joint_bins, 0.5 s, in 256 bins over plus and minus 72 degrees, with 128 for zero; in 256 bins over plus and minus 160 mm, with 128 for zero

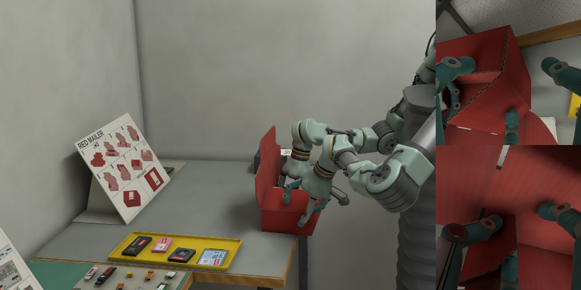R joints 26 7 -26 85 52 -111 -16, 531 -117 806, 23 8 -97, 20 97 13, 28, tips 0 -17 148, 40 23 147, 2 1 138. L joints 38 33 -67 111 55 -84 9, 471 78 860, 40 -29 -87, -4 94 -33, 85, tips 0 50 147, 44 -25 147, -47 -21 146. Torso joints 480. Base. Camera 335 1650 1520, 22 -93 -28, -97 -22 -5

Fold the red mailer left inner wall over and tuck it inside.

128 128 128 128 128 128 128 68 128 128 128 128 128 128 128 128 128 135 123 126 119 145 120 127 154 128 128 128 128 128 128 131 127 128 128 128 128 128
